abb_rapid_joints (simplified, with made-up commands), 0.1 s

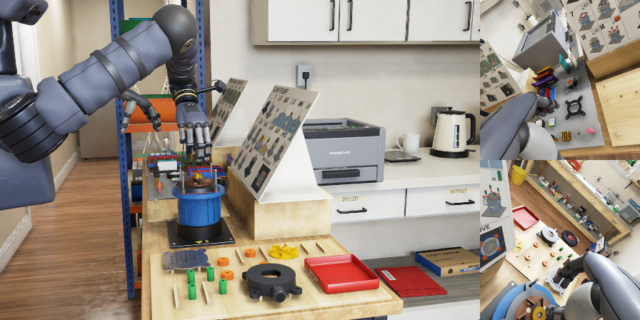R joints 124 8 -121 91 119 -107 169, 473 -104 219, 0 -5 -100, -22 -97 4, 33, tips 15 23 125, 24 71 125, 6 71 125, -10 41 65, -21 39 59. L joints 66 71 -41 126 70 -91 47, 471 306 240, 0 0 -100, -100 0 0, 96, tips 15 12 123, 21 -106 124, 4 -106 125, -13 -107 122, -28 -104 102. Torso joints 635. Base. Camera -62 -1149 446, 52 83 -20, 85 -53 -1
T_ROB_R: MoveAbsJ [124.4,7.7,-121.4,90.6,119.0,-107.0,169.3], v10, fine, tool0;
T_ROB_R: g_MoveTo 33.3;
T_ROB_R: Set_thumb [15.3,22.7,124.7];
T_ROB_R: Set_index [23.6,71.0,125.3];
T_ROB_R: Set_middle [5.9,71.0,125.3];
T_ROB_R: Set_ring [-9.8,40.7,65.5];
T_ROB_R: Set_little [-21.3,38.6,59.2];
T_ROB_L: MoveAbsJ [65.5,70.8,-40.8,125.9,70.1,-91.4,46.7], v10, fine, tool0;
T_ROB_L: g_MoveTo 96.0;
T_ROB_L: Set_thumb [15.1,12.0,123.1];
T_ROB_L: Set_index [21.1,-105.7,124.2];
T_ROB_L: Set_middle [4.0,-106.2,125.3];
T_ROB_L: Set_ring [-12.5,-106.9,121.5];
T_ROB_L: Set_little [-28.1,-104.4,102.2];
Set_torso [635.1];
Set_base [0.0,0.0,0.0];

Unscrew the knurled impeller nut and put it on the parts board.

T_ROB_R: MoveAbsJ [121.9,3.8,-121.2,85.3,121.7,-107.5,172.2], v300, fine, tool0;
T_ROB_R: g_MoveTo 33.8;
T_ROB_R: Set_thumb [15.4,22.2,124.7];
T_ROB_R: Set_index [23.5,71.3,124.7];
T_ROB_R: Set_middle [5.9,71.2,125.4];
T_ROB_R: Set_ring [-9.8,40.6,66.5];
T_ROB_R: Set_little [-21.1,38.6,59.2];
T_ROB_L: MoveAbsJ [65.6,70.7,-40.8,125.9,70.1,-91.5,46.8], v10, fine, tool0;
Set_base [0.0,0.2,0.0];
